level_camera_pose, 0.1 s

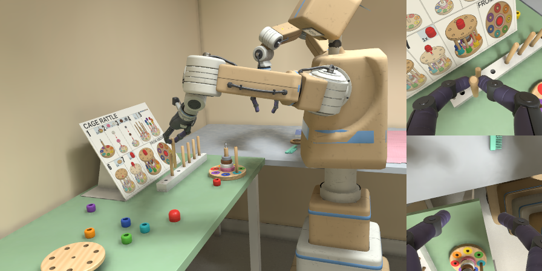R 247 294 1563, 0 100 0, 79 0 -61, 60, tips 0 -38 146, 0 38 146. L -127 319 1243, -40 70 59, 83 0 56, 6, tips 0 11 145, 0 -12 146. Base. Camera 495, -2 24 97, 100 7 0
R562573641500600500579500439060t500500500i500500500 L468580561460570559583500556006t500500500i500500500 B500500500

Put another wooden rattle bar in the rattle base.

L481579563469571564591501542000t500490496i500515493
